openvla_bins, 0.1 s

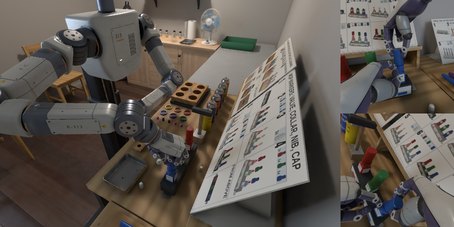R 3 151 557, 0 80 59, 99 -8 10, 21, tips 13 30 124, 24 66 125, 7 66 125, -10 41 57, -21 41 52. L -50 181 642, 3 100 -9, -87 7 48, 0, tips 33 -78 95, 29 -104 121, 5 -40 64, -9 -38 59, -22 -37 55. Base. Camera 601, -1 -80 -60

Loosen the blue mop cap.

128 128 128 128 104 109 15 128 128 128 128 128 128 128 128 128 128 128 128 128 128 128 127 127 129 128 128 128 0 128 128 128 128 128 128 128 128 128 128 128 128 128 128 128 128 128 128
